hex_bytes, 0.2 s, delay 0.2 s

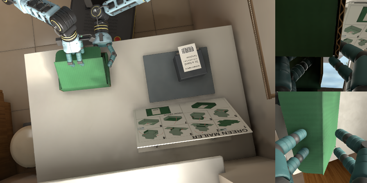R -238 1153 272, 4 93 -37, 9 -37 -92, 45, tips 19 -31 131, 19 30 131, -19 31 131, -19 -31 131. L -139 1231 261, 10 7 -99, 99 1 10, 26, tips 19 21 131, 19 -21 131, -19 -21 131, -19 21 131. Base. Camera 2134, 0 99 12, 100 0 0

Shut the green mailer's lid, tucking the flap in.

8008008008008008009158008008008008008008008008008008008008088046B581B80281CC3B800800800800800800800800800800800800800800800
